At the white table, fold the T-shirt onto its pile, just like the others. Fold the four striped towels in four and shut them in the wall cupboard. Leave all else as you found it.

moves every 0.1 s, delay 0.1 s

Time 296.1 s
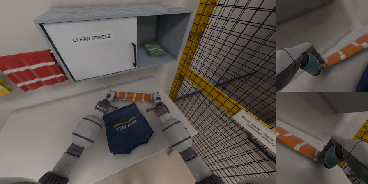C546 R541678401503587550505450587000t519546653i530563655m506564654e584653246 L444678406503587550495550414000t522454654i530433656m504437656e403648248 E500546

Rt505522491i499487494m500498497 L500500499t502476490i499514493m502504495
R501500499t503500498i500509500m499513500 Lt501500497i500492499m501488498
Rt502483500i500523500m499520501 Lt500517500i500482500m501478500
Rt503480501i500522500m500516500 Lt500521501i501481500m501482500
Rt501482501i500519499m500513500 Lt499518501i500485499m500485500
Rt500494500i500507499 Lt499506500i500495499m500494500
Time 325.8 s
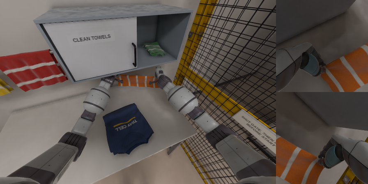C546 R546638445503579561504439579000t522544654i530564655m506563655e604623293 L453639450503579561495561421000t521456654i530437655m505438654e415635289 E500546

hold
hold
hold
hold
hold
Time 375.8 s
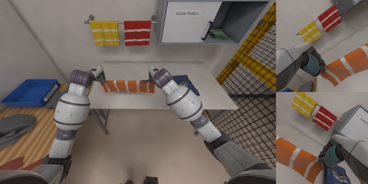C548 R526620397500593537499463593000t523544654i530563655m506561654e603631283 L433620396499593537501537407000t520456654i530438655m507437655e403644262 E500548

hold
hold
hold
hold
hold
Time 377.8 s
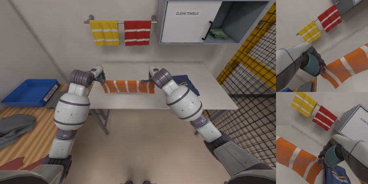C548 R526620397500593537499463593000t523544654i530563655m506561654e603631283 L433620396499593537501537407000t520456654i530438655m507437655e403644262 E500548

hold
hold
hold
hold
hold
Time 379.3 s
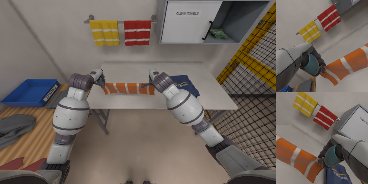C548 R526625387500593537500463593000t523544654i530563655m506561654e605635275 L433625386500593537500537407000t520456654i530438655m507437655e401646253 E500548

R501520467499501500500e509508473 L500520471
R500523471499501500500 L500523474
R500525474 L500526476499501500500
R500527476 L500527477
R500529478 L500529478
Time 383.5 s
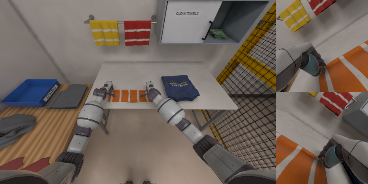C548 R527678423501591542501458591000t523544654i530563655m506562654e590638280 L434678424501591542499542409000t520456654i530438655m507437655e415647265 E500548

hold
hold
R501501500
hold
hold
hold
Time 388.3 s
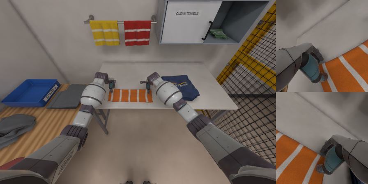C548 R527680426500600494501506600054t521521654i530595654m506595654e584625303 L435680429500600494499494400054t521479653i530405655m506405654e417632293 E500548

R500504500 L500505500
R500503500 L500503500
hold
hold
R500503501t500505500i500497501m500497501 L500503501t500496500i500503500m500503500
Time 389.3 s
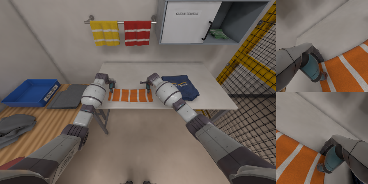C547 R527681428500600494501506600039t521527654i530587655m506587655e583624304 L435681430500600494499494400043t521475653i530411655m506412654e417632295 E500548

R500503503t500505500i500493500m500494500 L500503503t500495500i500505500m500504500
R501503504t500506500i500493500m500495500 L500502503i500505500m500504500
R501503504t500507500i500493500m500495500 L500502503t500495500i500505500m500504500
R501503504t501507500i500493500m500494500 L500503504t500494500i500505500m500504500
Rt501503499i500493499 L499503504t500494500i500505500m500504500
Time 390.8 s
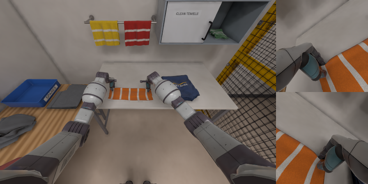C547 R527681431500600494501506600008t521533653i529559654m506563654e581623306 L435681433500600494499494400014t521468653i530434655m506433655e418630298 E500548

Rt504536487i499480490m501489494 Lt500498500m500505500
Rt504534488 Li500504499m500505500
Rt505534488 Lt501490499i500505498m500502499
Rt504533488m501493497 Lt502477495i499513495m500506497
Rt504533488m501492497 Lt504466489i499519491m501509494
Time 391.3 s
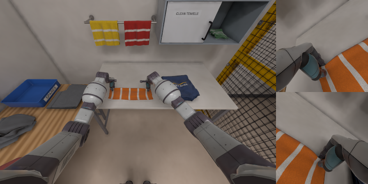C547 R527681431500600494501506600001t521538653i529559654m507559652e581623306 L435681433500600494499494400003t521463653i529440654m506439653e418630298 E500548

Rt504533488 Lt504466488i499521490m501510495
hold
Rt504534488m500491496 Lt504467488m500509496
Lt504466488m501510496
hold
Lm501509495
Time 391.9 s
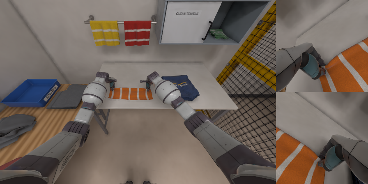C547 R527681431500600494501506600000t521539653i529560654m506558653e581623306 L435681433500600494499494400001t521462653i529440654m507441654e418630298 E500548

Lt504466487
Rt504534487
hold
R500503501t504530489i499483492m501495496 L500502502501500500500t504470489i499516492m500505496
R500502503501500500500t502513496i500502499m500510500 L500501503502500500500t502487496i500498500m500490500
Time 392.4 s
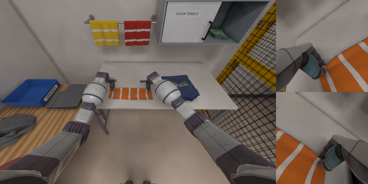C547 R527681431500600494501506600000t521539653i530560654m506558653e581623306 L435681434500600494499494400001t521462653i530440654m506441654e418630298 E500548

R500500505504500500500t500493500i500523501m500524502 L500499505504500500500t501506500i500479502m500476502
R500497506506500500500t500485501i500528501m500528502 L500496507506500500500t500515501i500471501m500473502
R501494505506500500500t500481501i499526499m500521500e507500497 L500492506506500500500t500519501i499472499m500480500
R501490502505500500500t500484500i499513499m500511499 L500489502505500500500t500515500i499485498m500489499
R501487500504500500500t500494500i499504500 L500486499504500500500t500505500i499496500
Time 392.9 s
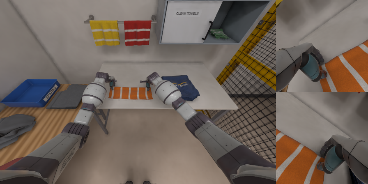C548 R527677433500600503501497600049t521522653i530592654m506590654e583623305 L435677436500600504499504400049t522478653i529408654m506410654e418631295 E500548

R500485498t500501500 L499485497t500499500
R500485497501500500500i500499500 L499485497501500500500
R499486497501500500500 L500487497501500500500
R500493496501500500500 L500493496501500500500t500499500
R500497496 L500496496
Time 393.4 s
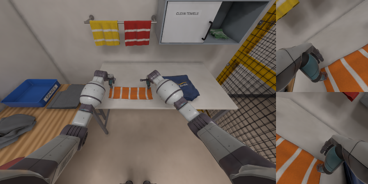C548 R527670432500600506501494600047t522524653i530591654m506591654e586623303 L435670435500600506499506400047t522476653i529408655m506408654e416632293 E500548

R500499495 L500500495
R500500494 L500501494
R500502493 L500501493
R500502491 L500501492
R500501490 L501501492
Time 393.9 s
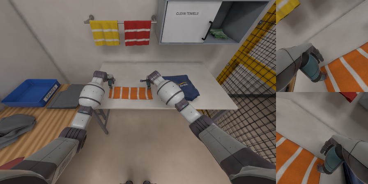C548 R527670429500600506501494600047t522524653i530591654m506591654e588625301 L435670431500600507499507400047t522476653i529408655m506408654e415634290 E500548

R501501490 L500501490
R500502489 L500502489
R500502487 L500502488
R500502486 L500502487
R501502486 L500502486
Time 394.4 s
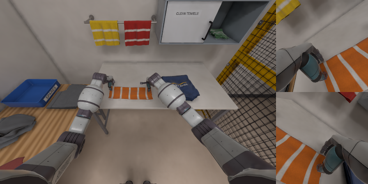C548 R527670422500600507501493600047t522524653i530591654m506591654e591627296 L435670425500600507499507400047t522476653i529408655m506408654e413637285 E500548

R501502485 L500502486
R500503483 L500502485
R500503482e510504489 L501503484
R501503482 L501503483
R501504481 L501504482
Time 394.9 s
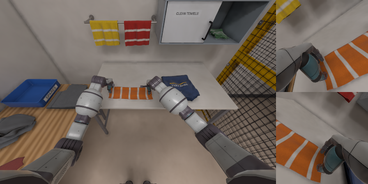C548 R527671413500600507501493600047t522524653i530591654m506591654e595630290 L435671417500600507499507400047t522476653i529408655m506408654e411640277 E500548

R500504480 L500504481
R501503480 L500504481
R501504480 L500504481
R500504482 L500504484
R500504487 L500503488
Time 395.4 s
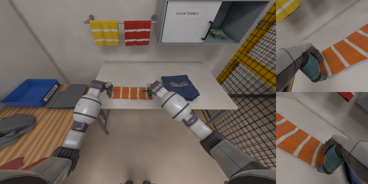C548 R528673403500600507501493600047t522524653i530591654m506591654e599633283 L435673407500600507499507400047t522476653i529408655m506408654e409644268 E500548

R500502494 L500502494
R500501498
hold
hold
hold
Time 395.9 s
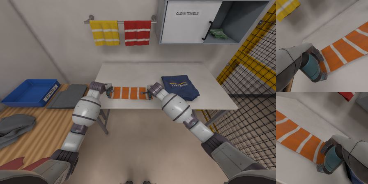C548 R528674401500600506501494600047t522524653i530591654m506591654e600634281 L435674405500600506499506400047t522476653i529408655m506408654e409644267 E500548

R500503500 L501502499
R500506500 L500505499
R500510501 L500511499
R500512502 L500514499
R499514501 L501515499
R499514501e499501499 L500514499
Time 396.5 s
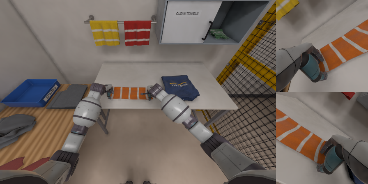C548 R528679401500600506501494600047t522524653i530591654m506591654e599635281 L435679405500600506499506400047t522476653i529408655m506408654e410645265 E500548

R500510501 L500511499
R500506501 L500507499
Rt500501500m500500501 L500506499
Rt500501500
hold
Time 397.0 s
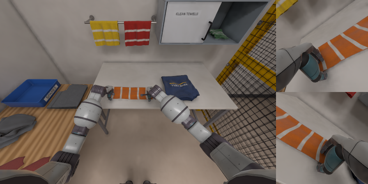C547 R527681402500600506501494600047t521525653i530591654m506591655e598634282 L435681405500600506499506400045t521474653i529408655m506408654e410646266 E500548

hold
R500506502t500503500i500497500m500496500 L500505502t500499500i501505499m500503500
R500506503t500504501i500496501m500495500 L500505503t500497500i501507499m500504500
R501506503i500496500m500495499 Li500506500m500504501
R501506504t501505500i500495500m500495500 L499505504i500504500m500504500
Rt501506500i500494500m500495500 Li500504500m500505500
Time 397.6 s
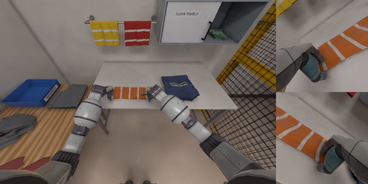C547 R527681403500600505501495600042t521525654i530587655m506586654e598634283 L436681405500600506499506400040t521474653i530415655m506412655e410645266 E500548

R501507505t500507499i500495500m500496500 L500505504t500496500i500505500m500505500
Ri500494500m500495500 L500505504t500495500i500505500m500505500
R501507504t500508499i500494499m500495500 L500505505i500505500m500505500
R501506504i500494500m500495500 Lt500494500i500505500m500505500
R501506504i500495500m500495500 L499506504t500494500i500505500m500505500
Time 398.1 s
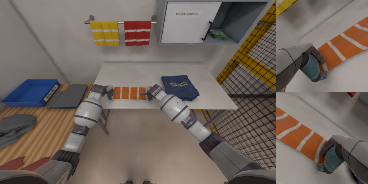C547 R527681403500600505501495600031t521527653i529578654m506578654e598634283 L436681406500600506499506400032t521473653i530421655m506420654e410645267 E500548

R501506504t501506500i500495500m500495500 Lt500494500i500506500m500505500
R501506504t501506500i500494500m500495500 L500506503t500493500i500506500m500505500
Rt501507500i500494500m500495500 L500506503t500493500i500506500m500505500
R500507503t500508500i500494500m500495500 L500506504t500492500i500506500m500505500
R500507503t500508499i500494499m500495500 Lt500492499i500507499m500505500
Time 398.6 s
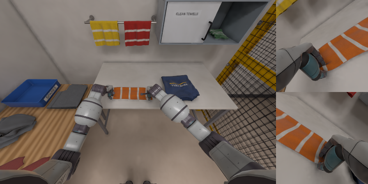C547 R527681405500600506501494600017t521532654i529569655m506570654e597634284 L435681408500600506499506400017t521468654i530431655m506429654e411645268 E500548

R501507503t500508499i500493499m500495500 L500506503t500491499i500507499m500505500
Rt501508499m500495500 Lt500492499i500506499m500505500
Rt501507500i500494500m500495500 Lt501493500i500505500m500505500
Rt501505500m500495500 Lt501493500m500505500
R501507501t502516496i500490496m500496498 Lt501492499m500504500
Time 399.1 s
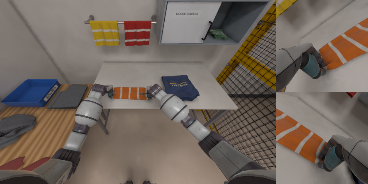C547 R527681405500600506501494600008t521535654i530565655m506563655e597634284 L436681408500600506499506400005t521462654i530437655m506436655e411645268 E500548

Rt503529491i499482493m501492496 Lt501489497i499506498m500503499
Rt504537486i499478490m501490494 Lt503477493i499514495m501506497
Rt504534487 Lt504466487i498522490m501510494
Ri499479490 Lt505465486i498523489m501510494
Rt505534487m501489495 L500506500t506466486
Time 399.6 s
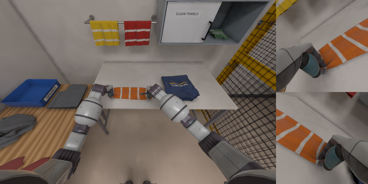C547 R527681405500600506501494600000t520541653i529561654m506561654e597634284 L435681408500600507499507400000t519457653i531439654m506439654e411645268 E500548

Ri499478490 Lm501510495
L500505500
R501503500501500500500t504535486m501489494 L500503500500500500500t506466486
R501499501t504536486 L500499501501500500500
R502492502503500500500 L499491502503500500500
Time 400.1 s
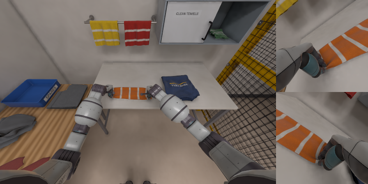C548 R527680405500600508501492600000t521540653i530559654m505560654e597634283 L436681408500600507499507400000t520457653i531439654m507439654e411645267 E500548

R502485504505500500500 L499484504505500500500m500511494
R501482505506500500500 L499480506506500500500
R500482506505500500500 L499481506506500500500
R500484508505500500500 L499483507506500500500
R501484510506500500500e503496503 L499484509505500500500
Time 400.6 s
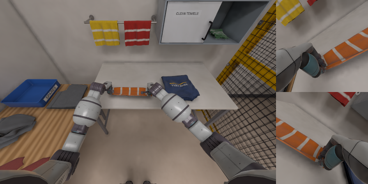C548 R528670409500598518501482598000t521541653i531560654m505559653e599633283 L435670412500598518499518402000t520457653i531439654m508439654e410645267 E500548

R502485511506500500500 L499485511505500500500
R502484513506500500500 L499484513506500500500
R501486515505500500500 L499486515506500500500
R501487516505500500500 L499487516505500500500
R501489517505500500500 L499490517505500500500
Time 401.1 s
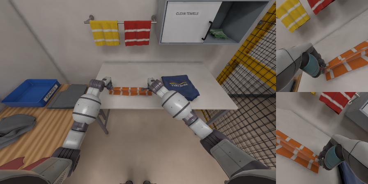C548 R529661417500596528501472596000t521541653i531560654m505559653e599632286 L435661420501596528499528404000t520457653i531439654m508439654e410643271 E500548

R500493517504500500500 L500494517505500500500
R500495518504500500500 L500494518504500500500
R500494519504500500500 L500493520503500500500
R501496520 L500496520503500500500
R501497521502500500500e494494513 L501497521503500500500
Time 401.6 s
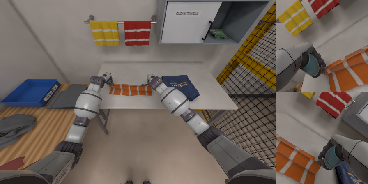C548 R529657427500594534501466594000t521541653i531560654m505559653e595630291 L435657430501594534499534406000t520456653i531439654m508439654e413641278 E500548

R500497521503500500500e494494513 L500498521
R500498520503500500500 L500498520502500500500
R501500515502500500500 L500500515502500500500
R501500510 L500501509502500500500
L500500504
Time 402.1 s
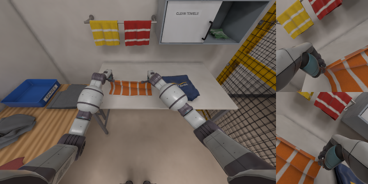C548 R529656436500593537501463593000t521541653i531560654m505559653e592627296 L435656439501593537499537407000t520456653i531439654m508439654e415638284 E500548

hold
hold
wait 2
R500501500
L500502500
R500501500
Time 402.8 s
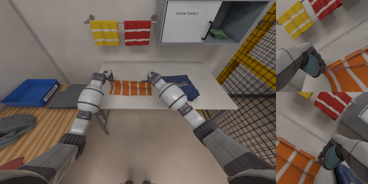C548 R529656437500593537501463593000t521541653i531560654m505559653e592627296 L435656440501593538499538407000t520456653i531439654m508439654e415638284 E500548

hold
hold
hold
R500500503 L500501503
R500500508 L500501508
R500500515 L500500515
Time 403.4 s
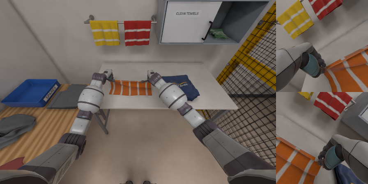C548 R529656439500593537501463593000t521541653i531560654m505559653e591627297 L435656441501593537499537407000t520456653i531439654m508439654e415637286 E500548

R500501520 L500500520
R501501523 L500501522
R501501523 L499501523
R500500523501500500500 L499501523
R501503522e490489515 L500502523
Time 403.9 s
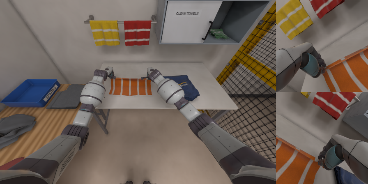C548 R529656450500593537501463593000t521541653i531560654m505559653e585622305 L435657453501593537499537407000t520456653i531439654m508439654e418631296 E500548

R501506522 L501505522
R501508522 L501507522
R500511521 L500511521
R500511519 L499512519
R500508514 L499508514
